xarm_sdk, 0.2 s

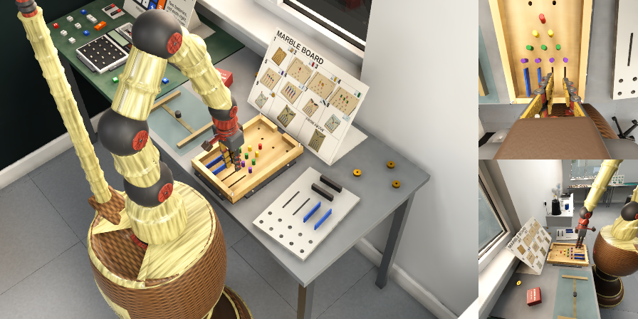R 364 45 83, 8 0 -100, -4 -100 -1, 20. Camera -386 -840 1499, 42 48 -77, 71 -70 -5
arm.set_servo_cartesian([363.7, 45.5, 83.1, -179.7, -4.8, -2.5])
arm.set_gripper_position(129)

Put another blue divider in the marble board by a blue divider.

arm.set_servo_cartesian([377.4, -14.4, 82.6, -180.1, -3.7, -1.5])
